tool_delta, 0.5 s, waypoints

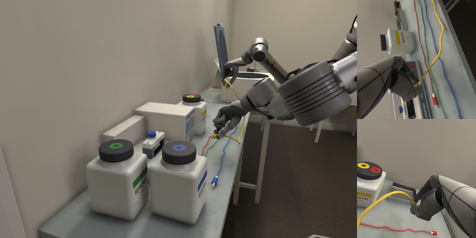R 252 231 1209, -18 98 3, -75 -16 65, 4, tips 16 36 134, 18 63 135, 7 49 66, -11 47 59. L 147 351 816, -61 71 -35, 33 -18 -93, 2, tips 16 -37 134, 17 -63 135, 7 -48 68, -11 -47 60. Base. Camera 452, 0 33 94, 100 0 0

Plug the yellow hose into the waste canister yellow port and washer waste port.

R637500483498545525496t503528489i504474488m500500501r500499501 L482473500525494538498t507461480i509538478m500500500r500500500 B500500500
